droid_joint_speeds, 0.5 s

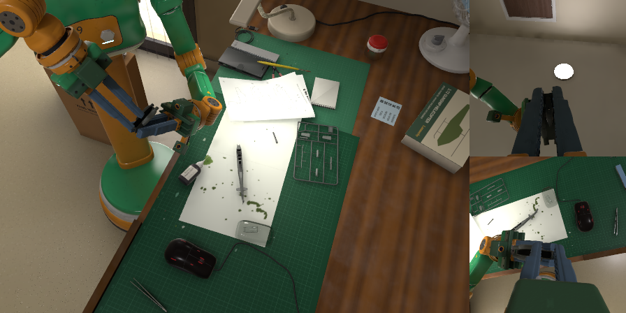R joints 105 11 -57 72 -92 99 -142, 432 21 359, 30 40 -87, 47 -85 -23, 16. L joints 13 11 -9 93 -44 52 80, 427 27 313, 38 -74 56, 88 47 2, 12. Torso joints 752. Camera 875 7 898, -47 23 -85, 41 91 2

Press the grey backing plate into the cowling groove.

[0.00, -0.01, 0.00, -0.01, 0.00, 0.00, 0.00, 0.80, 0.00, 0.04, -0.01, 0.03, -0.02, -0.03, 0.04, 0.89, 0.000]
